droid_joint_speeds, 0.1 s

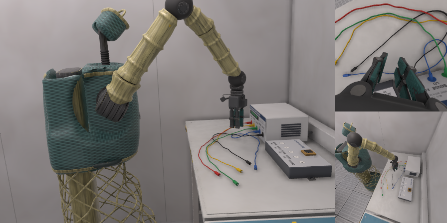R joints 147 11 15 112 -28 -42 76, 678 -169 984, -2 -1 -100, 73 69 -2, 30. Torso joints 598. Base. Camera 110 -1640 1441, 14 96 -24, 99 -16 -5

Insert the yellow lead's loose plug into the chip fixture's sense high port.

[0.22, 0.18, -0.43, 0.28, -0.01, 0.16, 0.24, 0.74, 0.005, 0.000, 0.000, 0.00]
